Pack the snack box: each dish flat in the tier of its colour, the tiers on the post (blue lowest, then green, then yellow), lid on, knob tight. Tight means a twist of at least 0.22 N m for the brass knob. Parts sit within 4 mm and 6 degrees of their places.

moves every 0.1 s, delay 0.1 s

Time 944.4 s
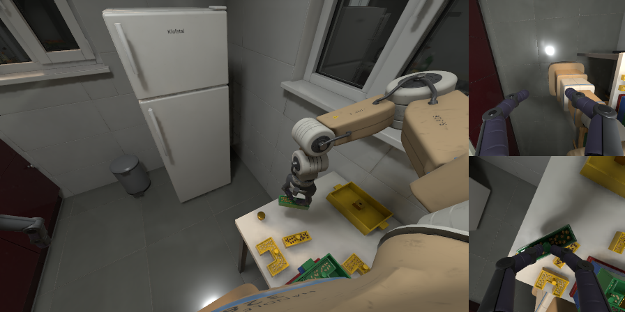C543 R554631332513598514577499436008t500487645i500512646e590535327 L404578273500600500590500543059t500538646i500462646e378502227 E474543

B492505459
B490507448
B488508438
B486508430
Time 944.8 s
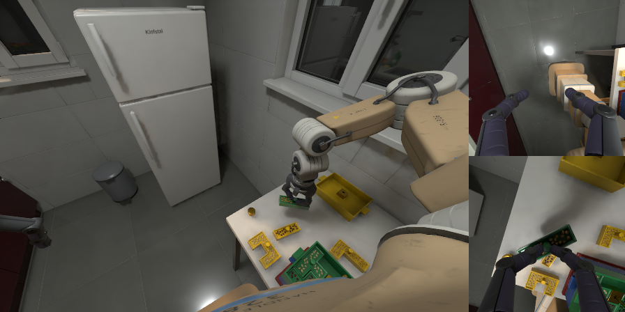C543 R554631332513598514576499436008t500487645i500512646e590535327 L404578273500600500590500543059t500538646i500462646e378502227 E474543

B486509427
B486509426
B486509425
B486509430
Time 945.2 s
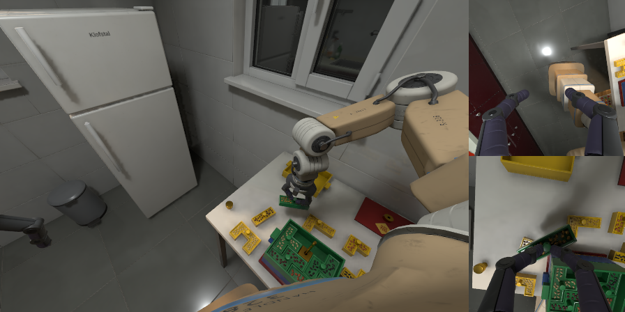C543 R554631332513598514577499436008t500487645i500512646e592536323 L404578273500600500590500543059t500538646i500462646e378502230 E474543

B488508438
B490506448
R500499499500500499500 B492504460
B495503474
